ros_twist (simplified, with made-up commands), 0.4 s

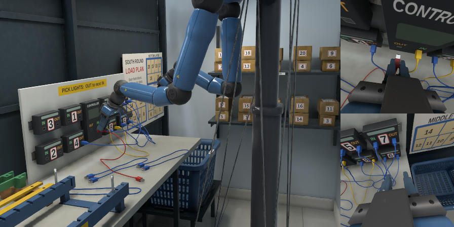R 504 -304 248, 70 0 -71, -1 -100 0, 34. L 627 69 144, 54 -1 -84, -1 -100 0, 15. Base. Camera -189 1410 495, 33 -93 -19, -94 -33 -3

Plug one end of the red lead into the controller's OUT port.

right_twist: {linear: {x: 0.000, y: 0.000, z: 0.000}, angular: {x: 0.00, y: 0.00, z: 0.00}}
right_gripper: {position: 0.034}
left_twist: {linear: {x: 0.020, y: 0.003, z: 0.004}, angular: {x: 0.01, y: 0.04, z: 0.00}}
left_gripper: {position: 0.000}
cmd_vel: {linear: {x: 0.000, y: 0.000}, angular: {z: 0.000}}
